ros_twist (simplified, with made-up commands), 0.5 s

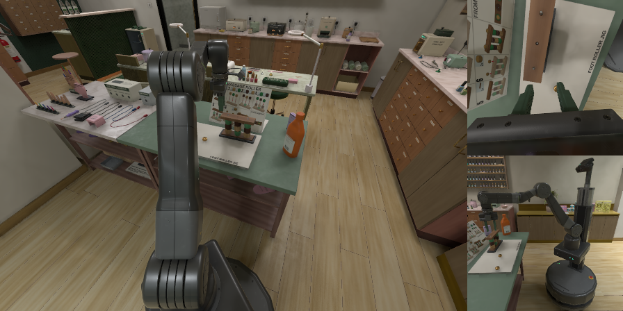R 580 -397 196, 0 0 -100, -80 60 0, 40. Base. Head -32 43. Camera -98 -45 594, 62 -38 -68, -52 -85 0

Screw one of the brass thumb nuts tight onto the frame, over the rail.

twist: {linear: {x: 0.104, y: 0.185, z: -0.111}, angular: {x: -0.01, y: 0.01, z: 0.55}}
gripper: {position: 0.040}
cmd_vel: {linear: {x: 0.000, y: 0.000}, angular: {z: 0.000}}
head: {pan: 0.00, tilt: 0.00}
